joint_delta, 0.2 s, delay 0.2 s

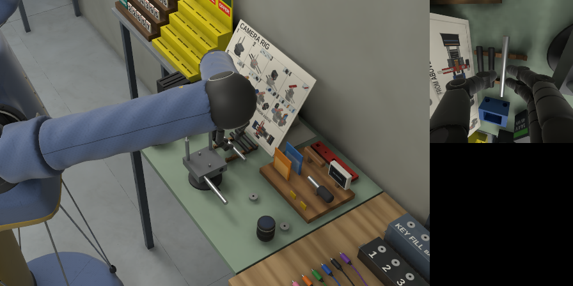R joints 109 14 -119 110 -54 -1 -17, 717 90 56, 18 14 -97, -91 -35 -22, 17, tips 0 -21 177, 15 19 178, -15 19 178. Torso joints 627. Base. Camera 406 -1204 1342, 14 70 -70, 98 -20 -1

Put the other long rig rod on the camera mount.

R480497492495507479494499t500500501i500500500m500499499 B500500500
